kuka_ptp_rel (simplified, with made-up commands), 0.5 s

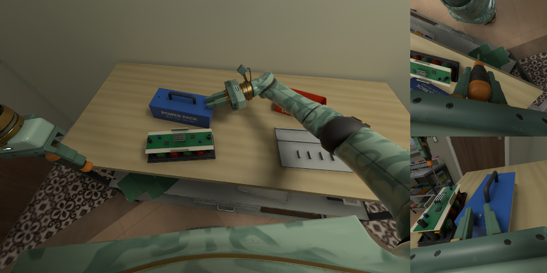R joints 60 24 -58 53 -70 84 -121, 564 -59 94, -8 97 -23, 100 9 0, 21. L joints 61 81 -49 139 -116 106 -162, 320 285 185, -1 -20 -98, 7 98 -20, 29. Torso joints 319. Base. Camera 143 -6 521, 54 -5 -84, -9 -100 0

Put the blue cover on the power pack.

R: PTP_REL {A1 5.36, A2 4.58, A3 -4.51, A4 11.33, A5 -3.32, A6 -7.19, A7 40.11}
R: GRIP(40.5)
L: PTP_REL {A1 -0.03, A2 0.03, A3 -0.02, A4 -0.09, A5 0.02, A6 -0.06, A7 -0.09}
L: GRIP(0.0)
